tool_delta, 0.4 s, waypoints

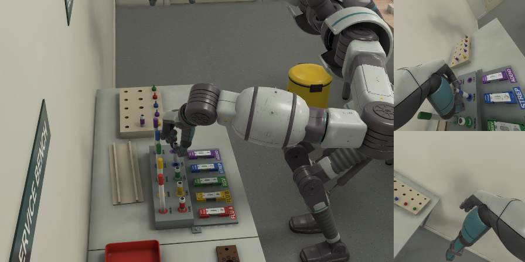R -81 731 1902, 0 100 0, -99 0 -11, 119, tips 21 -14 152, 30 130 154, 6 130 155. L -55 929 1256, -16 99 -4, 54 5 -84, 2, tips 24 -41 133, 28 -70 135, 8 -55 80. Camera 1014, 1 57 82, 100 -1 0

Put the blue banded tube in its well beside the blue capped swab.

R499500500t500500500i500500500m500500500 L502499518500500500498t501496498i501504498m500500500
